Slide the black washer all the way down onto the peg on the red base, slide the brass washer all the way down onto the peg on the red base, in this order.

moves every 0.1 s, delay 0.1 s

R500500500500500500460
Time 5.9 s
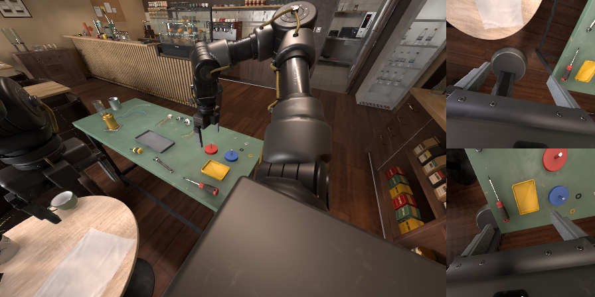C542 R485600375500600500553500585110e543510367 L422580295500600500552500585110e421490230

R505504505500500500460
R514512514500500500460
R523519523
R528524529500500500460e520519505
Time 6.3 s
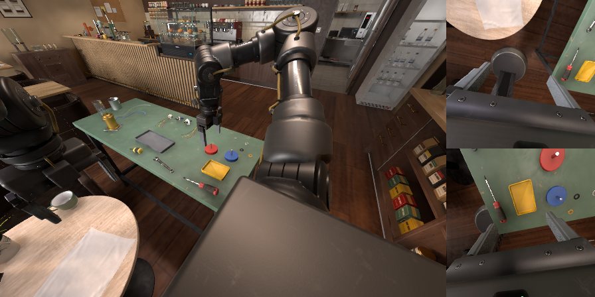C542 R489603378500600500552500585087e546512368 L422580295500600500552500585110e422490231

R532528532500500500460e520516503
R532528533
R533528533
R533528533
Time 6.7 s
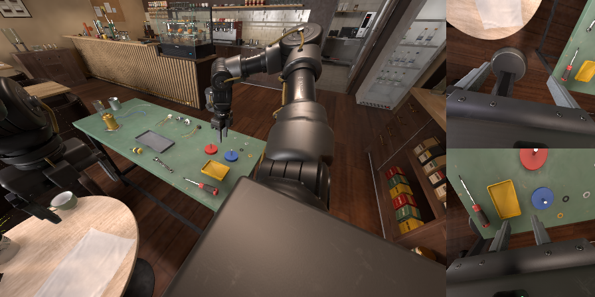C542 R501613391500600499552501585040e553520370 L422580295500600500552500585110e421490230

R533529534
R533529534
R533529533
R532528533
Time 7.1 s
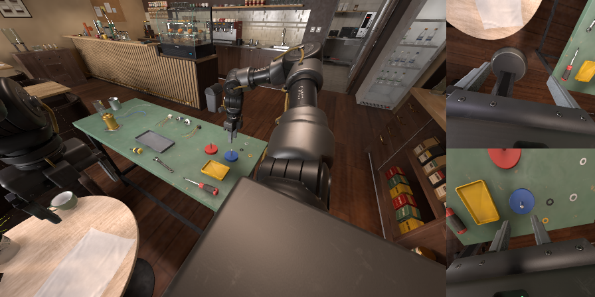C542 R514625404500600499552501585040e559530371 L422580295500600500552500585110e421490230

R530526531
R528524529
R522521524
R516518517
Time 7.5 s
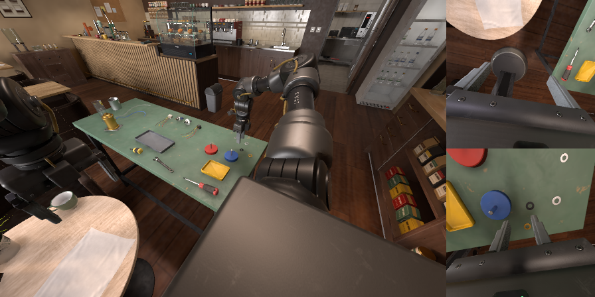C542 R526636416500600499552501585040e560537373 L422580295500600500552500585110e421490230

R510512510
R504505504
R500500501501500500500
hold
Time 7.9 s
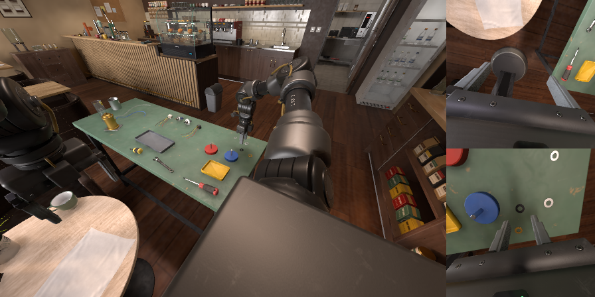C542 R530640420500600499552500585040e559539374 L422580295500600500552500585110e421490230

hold
R500501499
R500506500e501506500 L500506500e500506500
R500514500e500514500 L500514499e500514500
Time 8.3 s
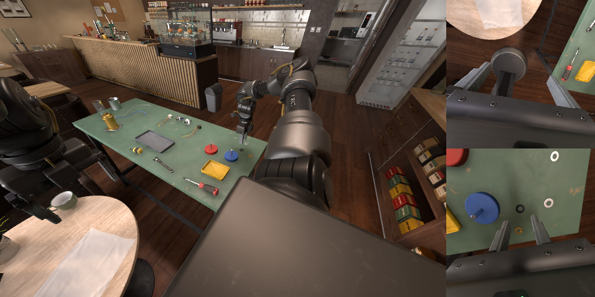C542 R530640420500600500552500585040e559539374 L422580295500600500552500585110e421490230

R500522500e500521500 L500522499e499522500
R500525500e500523500 L500525500e499524500
R500523500e500523500 L500524500e500523500
R500518500e501520499 L500518500e502520499
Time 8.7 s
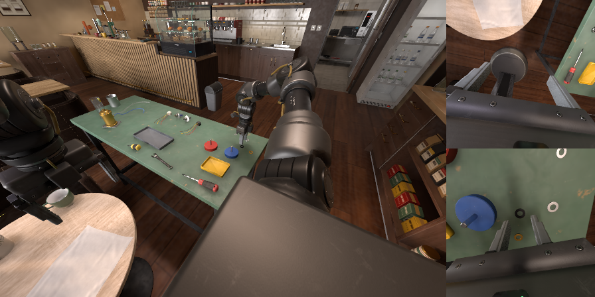C542 R530641420500600500552500585040e559539374 L422581295500600500552500585110e421489230

R500509500e501512499 L500509499e502512499
R500502499
hold
hold
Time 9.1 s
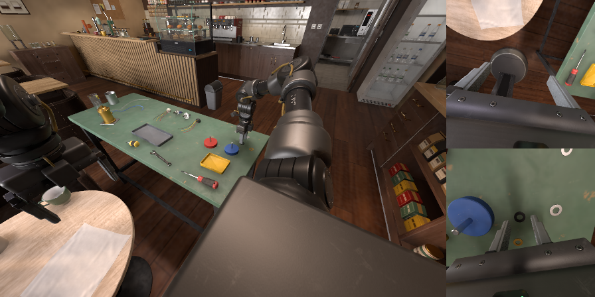C542 R530639420500600500552500585040e559539374 L422580295500600500552500585110e422490230

hold
hold
R500501500
R499502500
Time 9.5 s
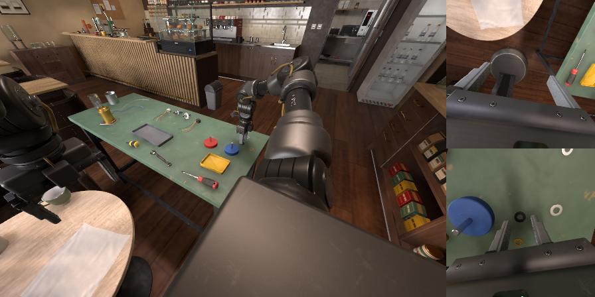C542 R530640420500600500552500585040e559539374 L422580295500600500552500585110e421490230

R499503500
R499504500
R500505499
R500505499
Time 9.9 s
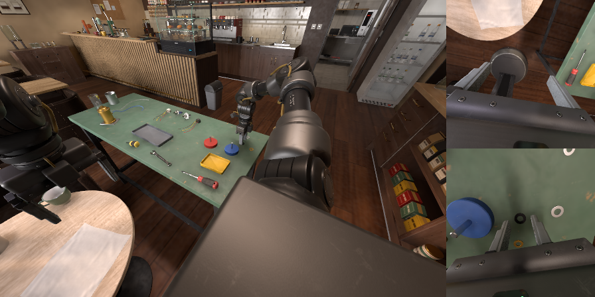C542 R530641420500600500552500585040e558540374 L422580295500600500552500585110e422490230

R500505499
R500505500
R500505500
R500505500
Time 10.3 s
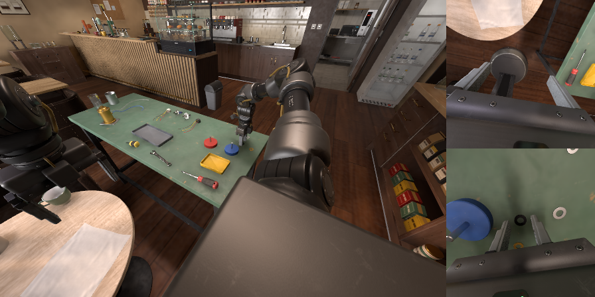C542 R530643420500600500552500585040e558541375 L422580295500600500552500585110e421490230

R500505500
R500505500
R500505500
R500500500
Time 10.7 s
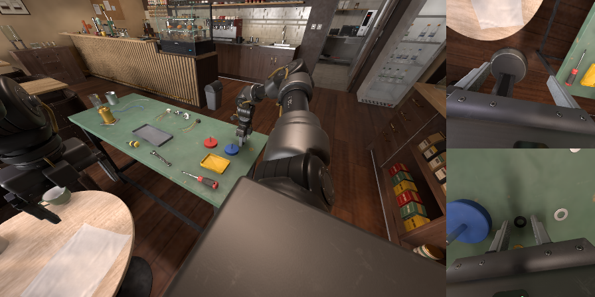C542 R530645420500600500552500585040e557541375 L422580295500600500552500585110e421490231

hold
hold
hold
hold
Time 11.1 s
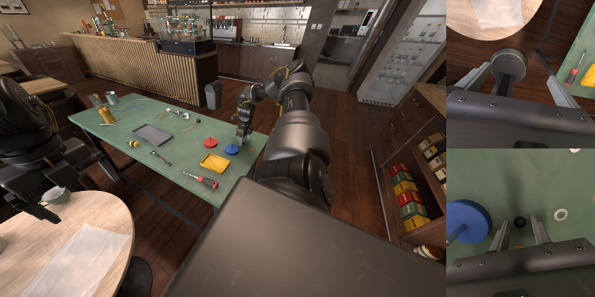C542 R530645420500600500552500585040e557541375 L422580295500600500552500585110e421490230

hold
R500500500500500500460
hold
hold
hold
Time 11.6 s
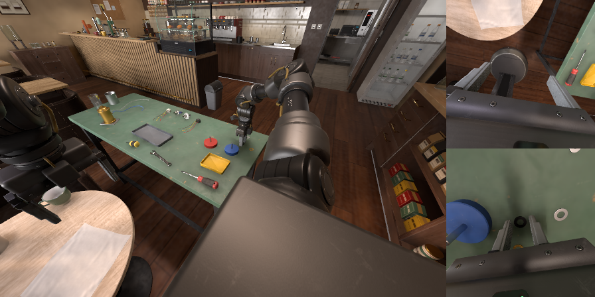C542 R530645420500600500552500585026e557541375 L422580295500600500552500585110e421490230

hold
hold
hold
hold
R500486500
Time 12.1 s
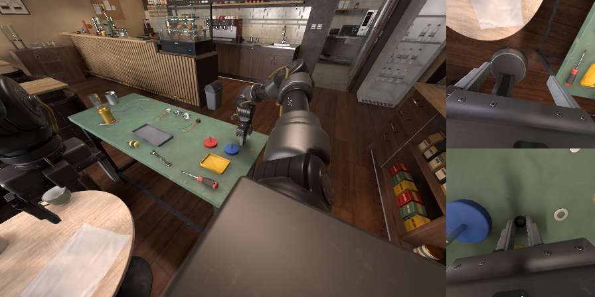C542 R530645420500600500552500585023e557541375 L422580295500600500552500585110e421490230

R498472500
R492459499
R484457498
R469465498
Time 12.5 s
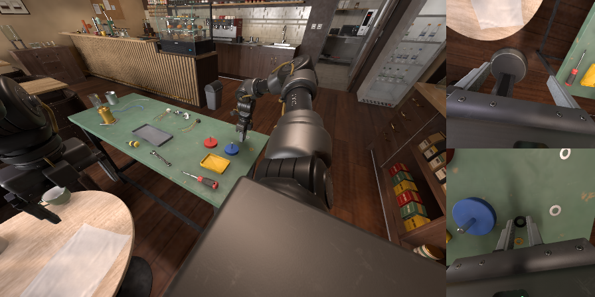C542 R528636420500600500552500585023e559537373 L422580295500600500552500585110e421490230

R456477498
R449490498
R447496499
R447500498
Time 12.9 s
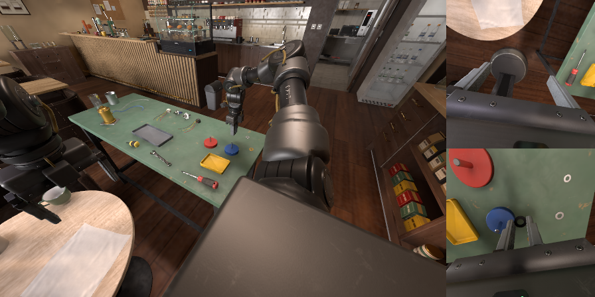C542 R513625420501600500552499585023e548529375 L422580295500600500552500585110e422490230

R448500498
R452501498
R458502498
R468505499
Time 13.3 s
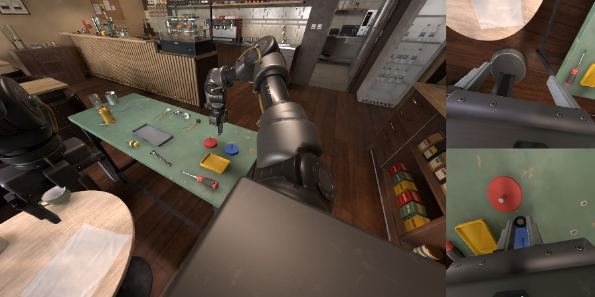C542 R493625419501600500552500585023e530528376 L422580295500600500552500585110e422490230

R479508500
R489506500
hold
hold
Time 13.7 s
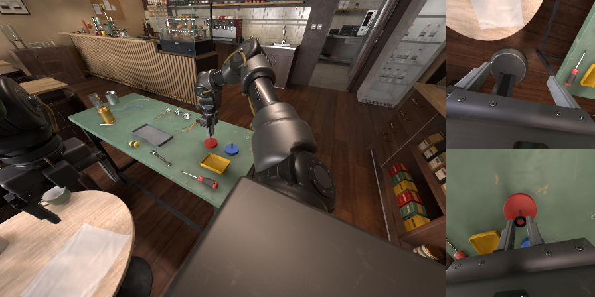C542 R483628419500600500552500585023e521529376 L422580295500600500552500585110e422490230

hold
hold
hold
R500501500
hold
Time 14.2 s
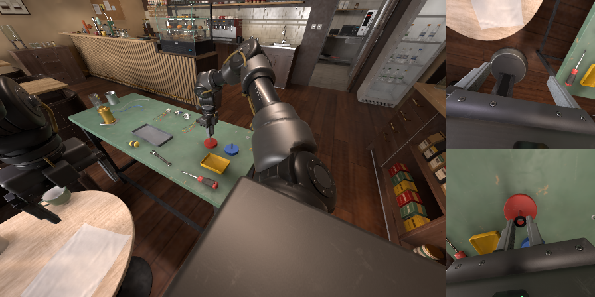C542 R483628419500600500552500585023e521529376 L422580295500600500552500585110e422490230

R500503499
R500504499
R500506500
R500506500
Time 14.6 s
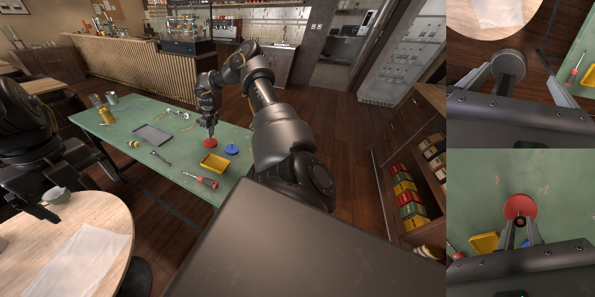C542 R483629419500600500552500585023e521530377 L422580295500600500552500585110e421490230

R500506500
R500505500
R500505500
R500505499
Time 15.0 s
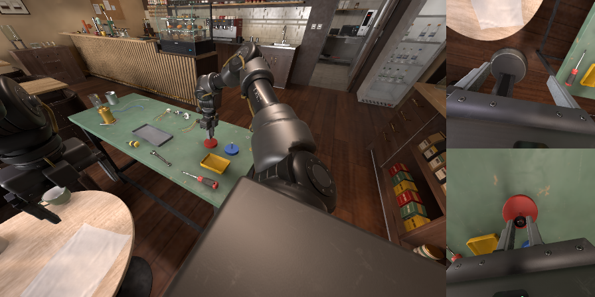C542 R483631419500600500552500585023e520531377 L422580295500600500552500585110e421490230

R500505499
R500505499
R500505500
R500505500
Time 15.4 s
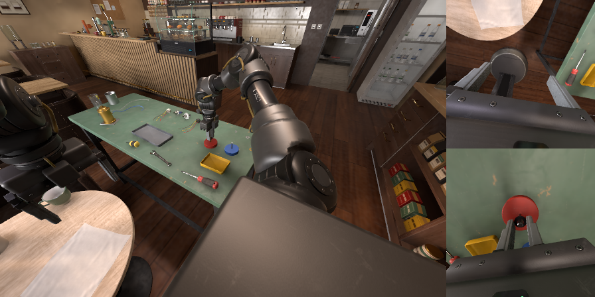C542 R483634419500600500552500585023e520533377 L422580295500600500552500585110e422490230

R500505500
R500505500
R500506500
R500506500
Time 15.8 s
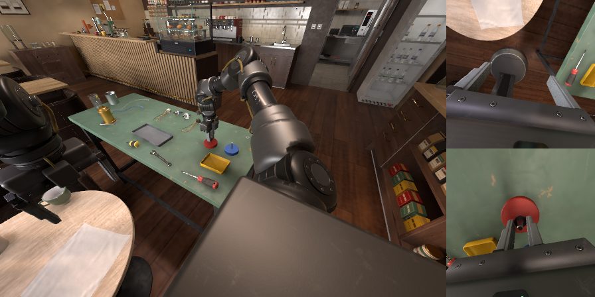C542 R483636419500600500552500585023e520534377 L422580295500600500552500585110e421490230

R500505500
R500505500
R500505499
R500505499
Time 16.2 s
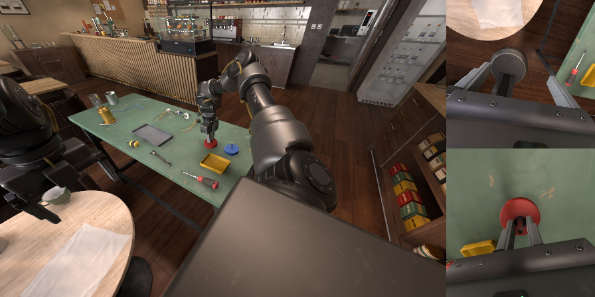C542 R483638419500600500552500585023e519536378 L422580295500600500552500585110e422490230

R500505500
R500505500
R500500500
hold
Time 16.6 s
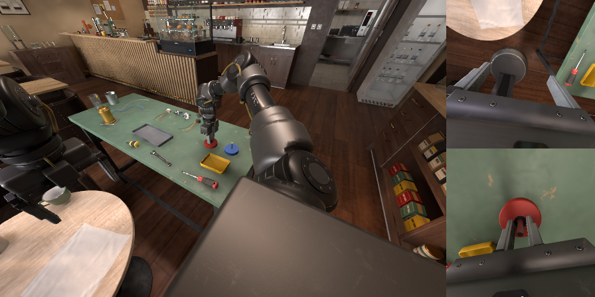C542 R483640419500600500552500585023e519537378 L422580295500600500552500585110e421490231

hold
hold
hold
hold
R500500500500500500517
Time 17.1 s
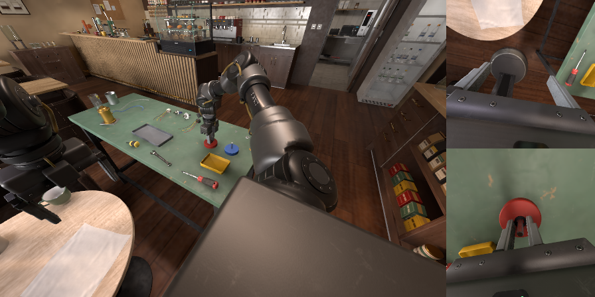C542 R483640419500600500552500585023e519537378 L422580295500600500552500585110e421490230

hold
hold
hold
R500499500
R500489500
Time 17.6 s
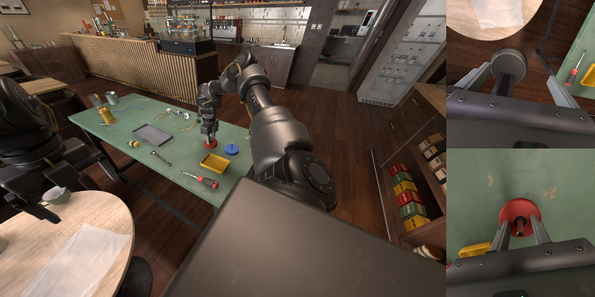C542 R483640419500600500552500585040e519536378 L422580295500600500552500585110e422490230

R500473500
R511465497
R527466493
R544476491
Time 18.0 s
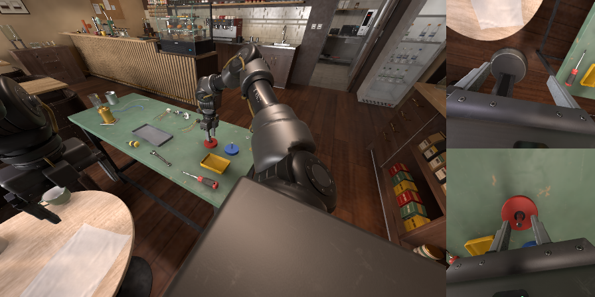C542 R484631419500600500552500585040e522531377 L422580295500600500552500585110e422490230

R554488490
R559497489
R558500489
R555501489
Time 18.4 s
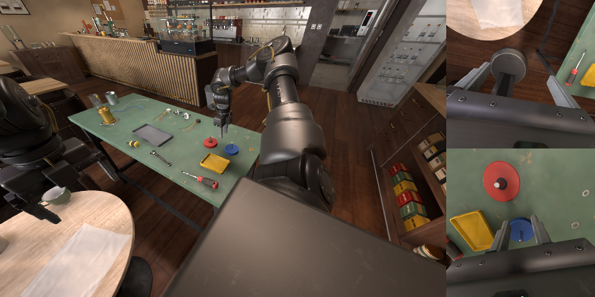C542 R503625415499600500552500585040e544528375 L422580295500600500552500585110e421490230

R551501489e551513488
R550502489e542504486
R551506490e537496483
R549513490
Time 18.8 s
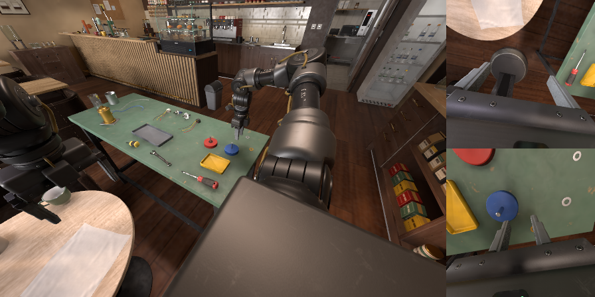C542 R524625410499600500552500585040e565532370 L422580295500600500552500585110e421490230

R539525491
R525533494
R512534498
R504527500
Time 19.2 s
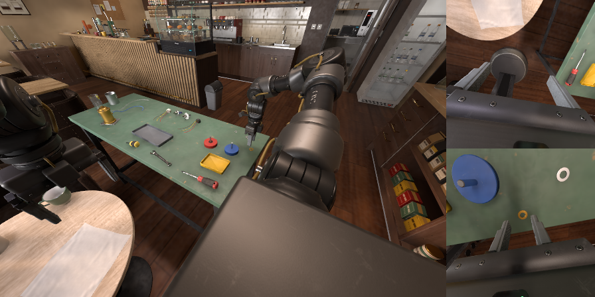C542 R540634407500600500552500585040e574533366 L422580295500600500552500585110e421490231

R500515500
hold
hold
hold
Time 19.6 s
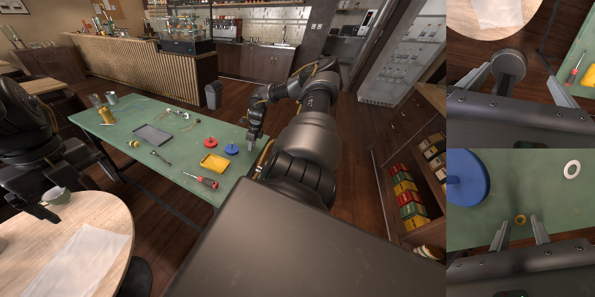C542 R541641407500600500552500585040e574538367 L422580295500600500552500585110e421490230

R500499500
R500501500
R501502500
R501504499
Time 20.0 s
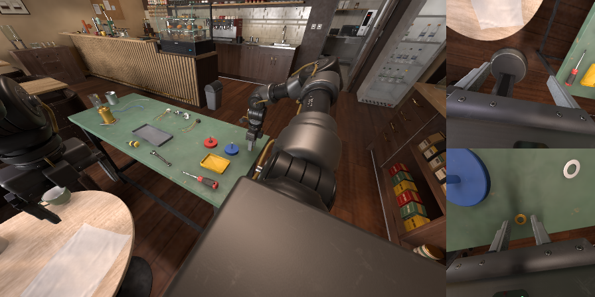C542 R541641407500600500552500585040e574538367 L422580295500600500552500585110e422490230

R500505500
R500505500
R500505500
R500506500
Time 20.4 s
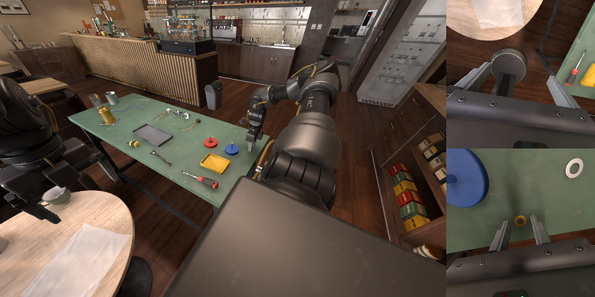C542 R541643407500600500552500585040e574539367 L422580295500600500552500585110e421490230

R500506499
R500504499
R500500500
hold
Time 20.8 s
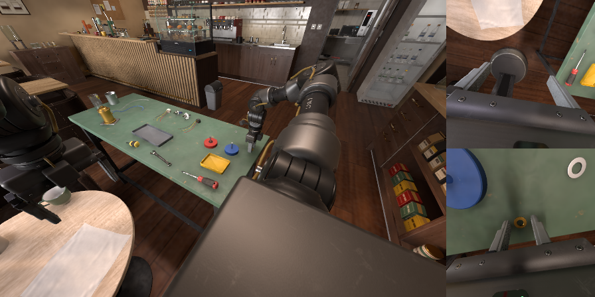C542 R541645407500600500552500585039e574541368 L422580295500600500552500585110e421490231

hold
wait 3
R500500499500500500460
hold
hold
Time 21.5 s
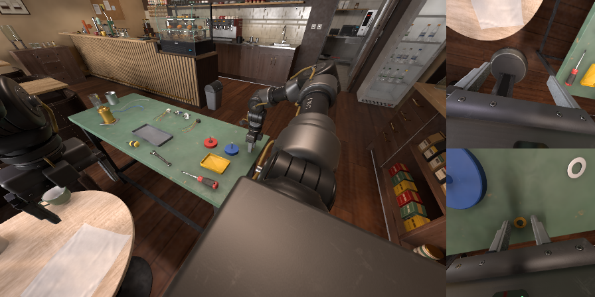C542 R541645407500600500552500585040e574541368 L422580295500600500552500585110e421490230

hold
hold
hold
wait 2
R499486500
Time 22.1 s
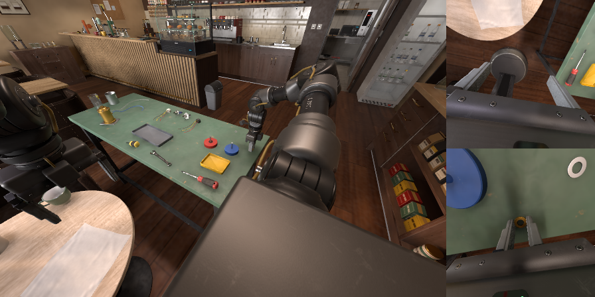C542 R541645407500600500552500585023e574540368 L422580295500600500552500585110e421490230

R498471500
R491458502
R482457502
R470466505e486494506
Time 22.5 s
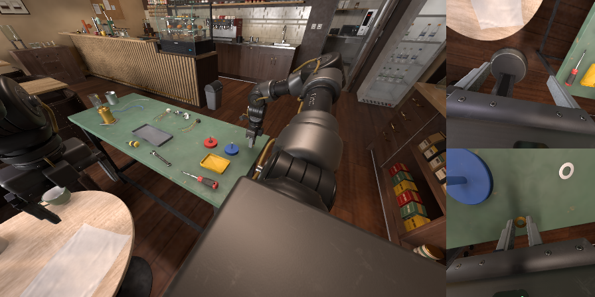C542 R540635407500600500552500585023e574534366 L422580295500600500552500585110e421490230

R460479508e477502512
R455491510e468501515
R455497510e459494515
R453499509e453487513
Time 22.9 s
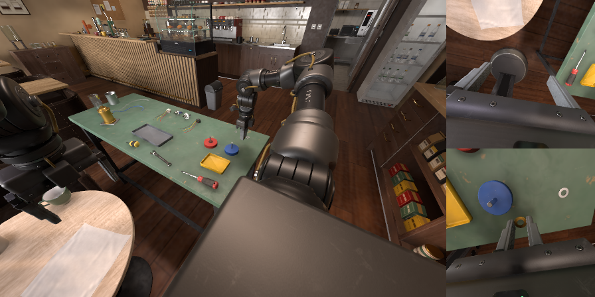C542 R526625410500600500553500585023e566533370 L422580295500600500552500585110e421490230

R449499509
R445499510
R445499511
R448500510
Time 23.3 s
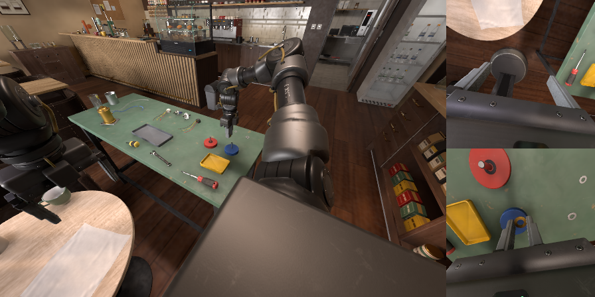C542 R506625414501600500553500585023e545528375 L422580295500600500552500585110e421490230

R452501509
R461503507
R471506505
R483507503
